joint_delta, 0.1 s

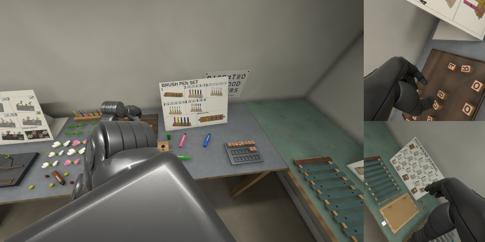R joints -7 119 22 99 109 -62 21, 441 -412 481, 0 0 -100, 100 0 0, 96, tips 15 -12 123, 21 106 124, 4 106 125, -13 107 122, -28 104 102. L joints -34 15 72 114 43 -73 -23, 86 636 99, -10 16 -98, -84 -54 0, 14, tips 15 -26 124, 15 -68 125, 7 -43 74, -10 -40 65, -21 -39 60. Torso joints 380. Base. Head 57 48. Camera 32 65 670, 37 55 -75, 83 -55 0

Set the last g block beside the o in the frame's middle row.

R499500500499500500500500 L527480508443426541543501t500500500i500500500m500501500r500500500l500499500 B500500500
